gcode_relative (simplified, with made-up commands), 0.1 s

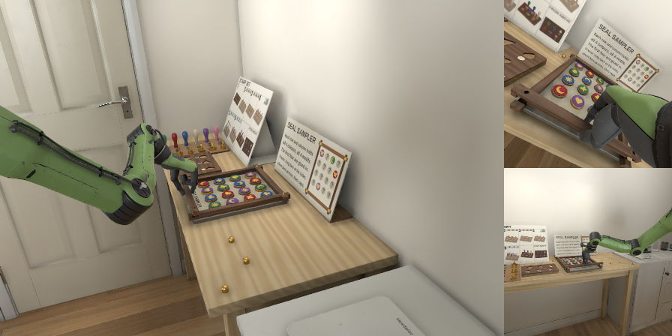R 479 -517 49, 0 -1 -100, 4 -100 1, 5, tips 15 32 124, 16 59 126, 7 44 65, -10 38 59. Base. Camera -619 -519 561, 91 -17 -39, -21 -97 -7

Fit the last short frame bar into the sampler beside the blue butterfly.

G91 G1 X0.3 Y0.5 Z-2.5 A0.0 B0.0 C0.0 S0.0
